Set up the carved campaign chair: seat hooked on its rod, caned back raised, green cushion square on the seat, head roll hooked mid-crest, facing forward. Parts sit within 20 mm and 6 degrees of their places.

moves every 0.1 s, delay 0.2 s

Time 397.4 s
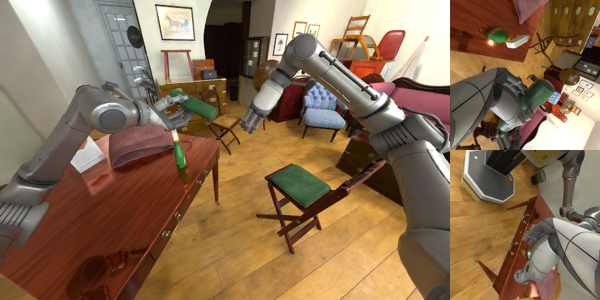C535 R529559377477584548442528423071t511507634i524594635m506595635r489595631e611549325 L471542374571471564504411455030t515471633i526425635m507425634r490427631e380584290 E491534

R474451491494490515500e476485511 L524492505505497490500t492465486
R474452491494490515500 L513495502t492465486
R473453491495490514500 Lt492466486
R474459493496493513500r497504500 Lt503465486i497523493m499510497r499504499
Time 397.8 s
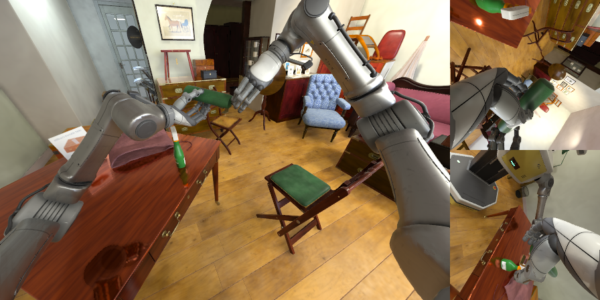C535 R518539373454581535451509413071t511507634i524594635m507595635r493591631e602543329 L482538378561455565491415448030t515471632i526424635m507425634r490429630e393590298 E491534

R482469494496495510500r499501500 Lt505460483i496526492m499515496
R491482496498497506500 Lt505460484
Lt504461483
L500498499500500499500t504462484
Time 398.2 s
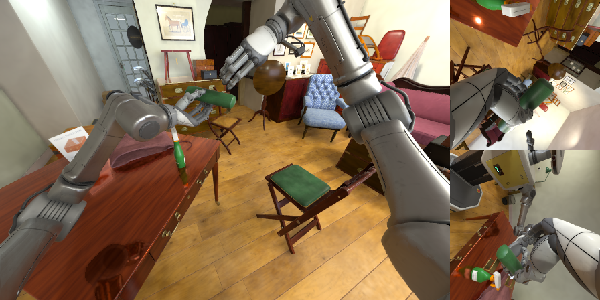C535 R508523370438574524460496408071t511507634i524594635m506595635r489595631e592538332 L483539377562455564492415448030t515470632i525424635m507424635r489427631e394591298 E491534

Lt504462483
Lt504462483
Lt504462483i498527491
R499499498 L500498498t504462483
L499498498t504462483m499516494
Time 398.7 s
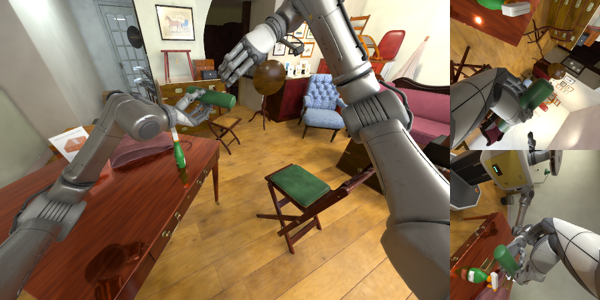C535 R508523370437574524460496408071t511507634i524594635m506595635r489595631e591538333 L483539378562455564491415448030t515470633i525424636m507424635r489427630e394591298 E491534

Lt504461483
Lt504461483
Lt504461483
Lt504462483
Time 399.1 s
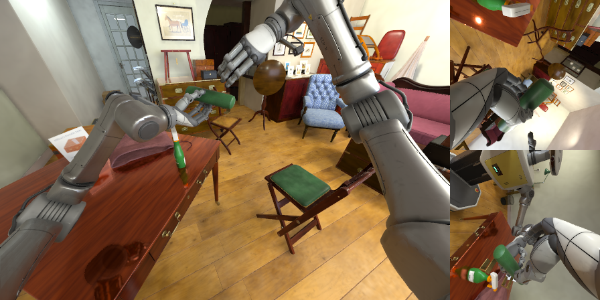C535 R508523370437574524460496408071t511507634i524594635m506595635r489595631e591538333 L483539377562455564491415448029t515470633i526424636m506424635r489427631e394591298 E491534

R495504499t501505500i500496500m500497500r500496500 Lt504462483
R488512502t501506500i500495500m500495500r500495500 Lt504462483
R483518505t501506500i500495500m500495500r500495500 Lt504461483
R482519506t501505500i500495500m500495500r500495500e491509504 Lt503461483
R483518505t501504500i500495500m500495500r500495500 Lt503462483
R485517504t501504500i501495500m500495500r500495500 Lt503462483
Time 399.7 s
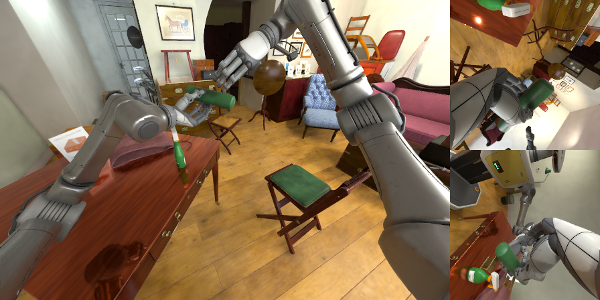C535 R504528371437574524460496408061t512512634i524589635m506590635r489591631e589541334 L483539377562455564491415448029t515470633i526424636m506425635r489427630e394591298 E491534

R486516503t501504501i501495500m500495500r500495500 Lt503462483
R486516504t501504501i500495500m500495500r500495500 Lt503461483
R489511502t501504500i500495500m500495500r500495500 Lt503461483r500505499
R495505500t501504500i500495500m500495500r500495500 Lt503462483
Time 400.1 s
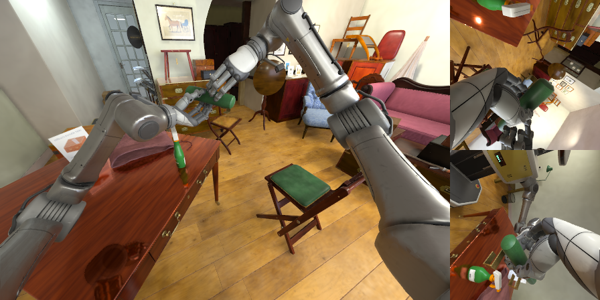C535 R497535373437574524460496408050t513517634i525583635m506584635r489584631e586544335 L483539377562455564491415448029t515470633i526424636m506425635r489427630e394591298 E491534

Rt500499500i500495500m500495500r500495500 Lt503462483
Ri500495500m500495500r500495500 Lt503462483
Ri499500500m500495500r500495500 Lt503462483
Ri500501500m500495500r500495500 Lt503462483
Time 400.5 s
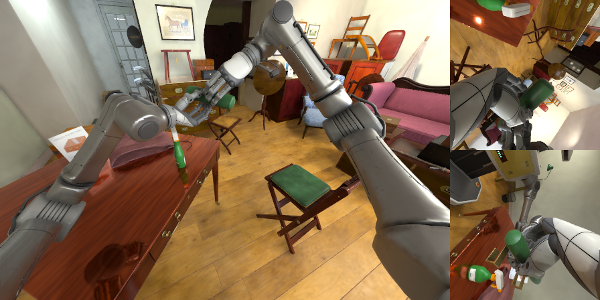C535 R494539374437574524460496408042t513520634i525577635m506577635r489578631e584546336 L483539377562455564491415448029t515470633i526424636m506425635r489427631e394591298 E491534

Rt501509499i500496499m500498499r500495500 Lt503462483
Rt502526494i499485496m500494497 Lt503462483
Rt504541487i498477493m500489495 Lt503462483
Rt503534489i498480494m500489496 Lt503462483
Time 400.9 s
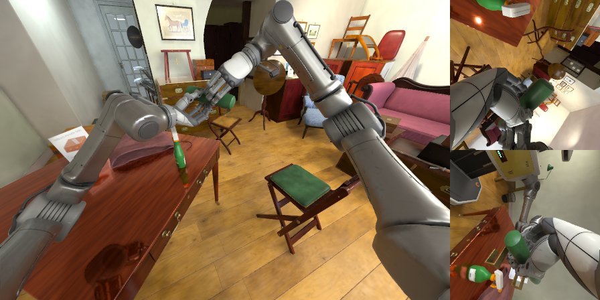C535 R494539374437574524460496408040t513519634i525576635m506574636r489571631e584546336 L483539377562455564491415448029t515470633i526424636m506425635r489427631e394591298 E491534

Rt502531491i498481495 Lt503462483
Rt503534489i498479493m500488496 Lt503462483
Rt503537486i497476492m500487495 Lt503462483
R500499498501500500500t504540485 L500499499t501479494i498513497m500508498r500503500
Rt504542484i497473491m499484495r500499500 Lt500499500i500501500m500501500r500501500
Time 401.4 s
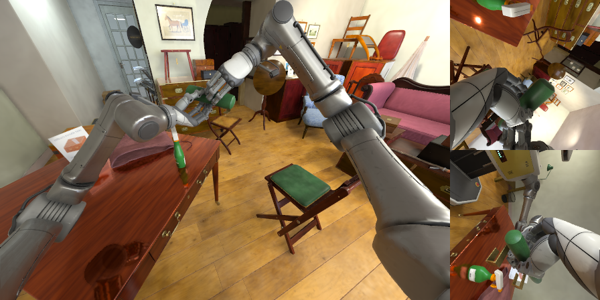C535 R494539374437574524460496408033t514524633i525574635m507573635r489570631e584546336 L483539377562455564491415448029t515470633i525425635m506425635r489427631e394591298 E491534

Rt504541484r500496500 L499499498t500501500i500499500m500499500r500499500
R500498498t504541484
Rt503539485i497476491m499485494 L499498498t500500499i500500499m500500499r500499500
Rt502531490i498481494m499488495r500495498 L499499498
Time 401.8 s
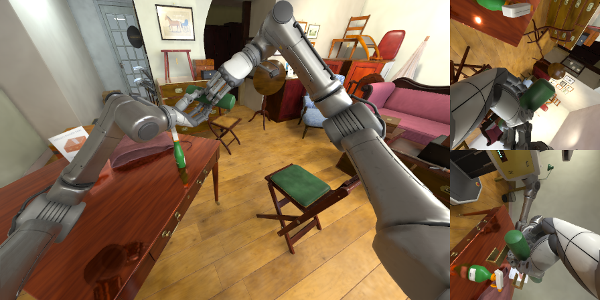C535 R494539374437574524460496408031t514525633i525572635m507572636r489568631e584546336 L483539377562454564491415448033t515472633i525423636m507423636r489426631e394592298 E491534

Rt502532490r500494498 L499499498t499504499i500498499m500497499r500496500
Rt502536487i498479492m500486494 L499499498t498510501i500495500m500494500r500491500
Rt503541484i497477491m500485494r500494498 L494502493t498513501i499491499m500490499r500488500
Rt504543483i496477491 L487508486t498512501i499488499m500487499r500487500
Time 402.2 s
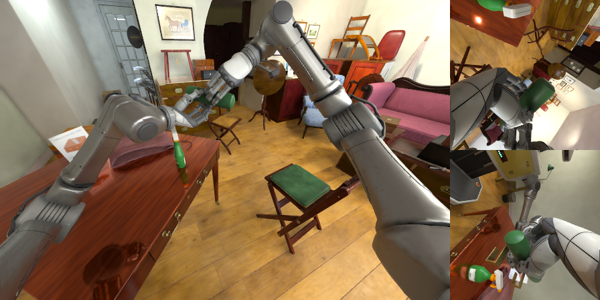C535 R494539374437574524460496408030t514525634i526571635m506572636r489567631e584546336 L483539377562454564491415448038t515474632i526419635m507420635r489423631e394592297 E491534

Rt503539486i496480493m499486494 L480514479t498509500i499487499r500490500
Rt501531490i497483495m499488495r500495498 L475517474i500494500m500496500r500495500
R506499498500502498500t501530491i499484495 L473519471i500501501m500501501r500499500
R517503499500507494500t501530491 L473520471i500505501m500502501
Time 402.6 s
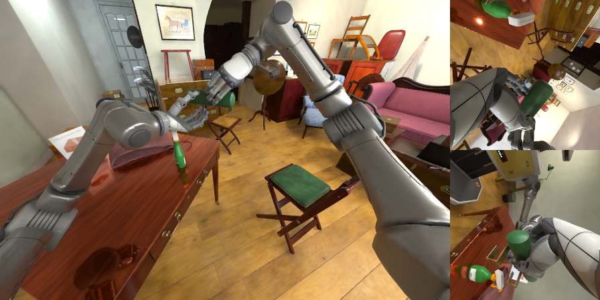C535 R494539374437574524460496408030t514525634i524570635m507572636r489567631e584546336 L478542372561454564491415448067t512488634i525405635m507406634r489408631e389595292 E491534

R529507499501511491500t501530490 L477517474
R536510499501513489500t501531490r500496499 L482513479
R538511499500514487500t501531490e528493488 L489508486
R537511499500514487500t501535488i497481493m499487494e527491487 L494503494
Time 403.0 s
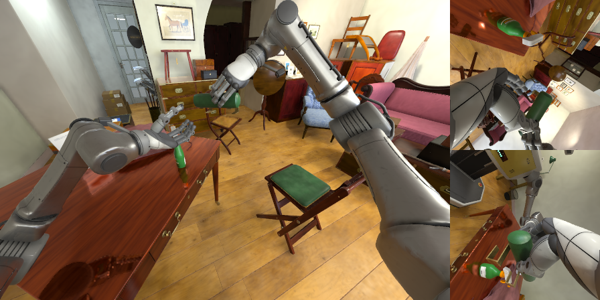C535 R499541375444578528454499411030t514524634i526570635m507572636r489566631e590546334 L468550362561455565491415449068t512491633i525407635m507407635r489407631e379601278 E491534

R537511499500514487500t502539485i497479492m499485493r501495498
R537511500501514487500t503543483i497477491m499484493
R537511500501514487500t503542483
R536512499500515487500t502542483
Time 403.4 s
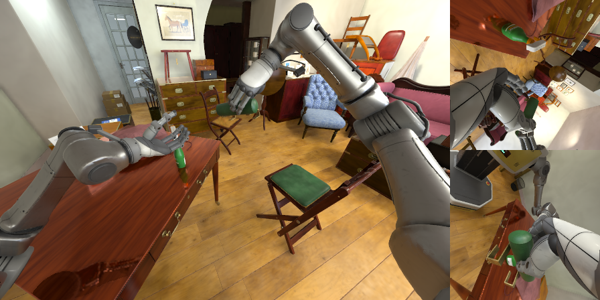C535 R517548376469587538436511424030t514525634i526570635m506572636r489566631e602543329 L464553357562454564491415448068t512491633i524407636m507407635r489407631e375603273 E491534

R536512500500515487500t502542483
R537512500501514486500t502541483
R537512500501514486500t502541483
R536511500500514487500t502541483e512493490
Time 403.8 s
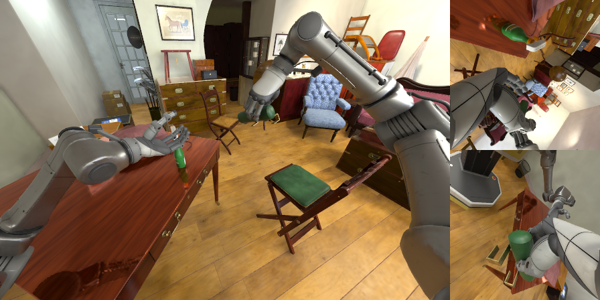C535 R534554377495590543425525439029t515526634i527570635m506572636r489566631e611541324 L464553358562454564491415448068t512491633i524407636m507407635r489407631e375603273 E491534

R535512501500514487500t502541483
R535512501501514487500t502541483
R536513501501515486500t502541483m500484493
R536512501501515486500t502541484
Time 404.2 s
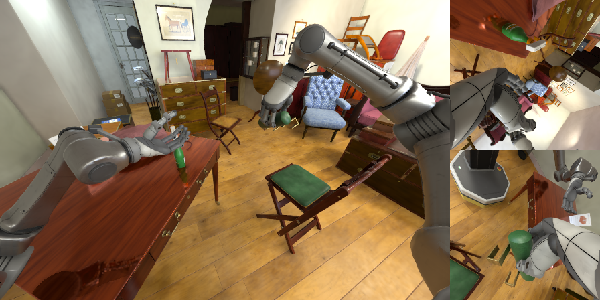C535 R550560378521589541420540455029t515526634i527570635m506572636r489566631e617539319 L464553358562455564491415448068t512491633i524407636m507407635r489407631e375603273 E491534

R536512501501514487500t502541484
R535513501501514487500t501541483
R536513501500515486500t501541483e505496495
R536513502500514486500t501541484i495477491e504490494
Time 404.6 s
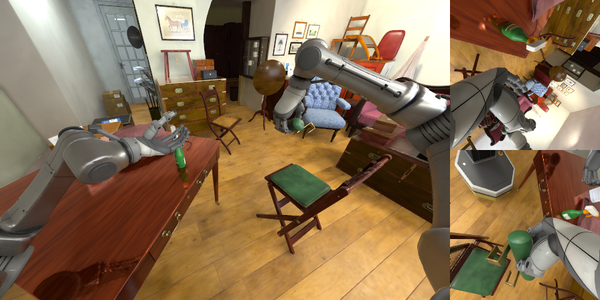C535 R567566379546582535422556472028t515526634i527570635m507572636r489566631e621539316 L464553358562455564491415448068t512491633i524407636m507407635r489407631e375603273 E491534

R536513502501514486500t501541484
R536513502501514486500t501541484
R536513502501514486500t501540484e501496498
R536514502501514486500t501540484e500496499
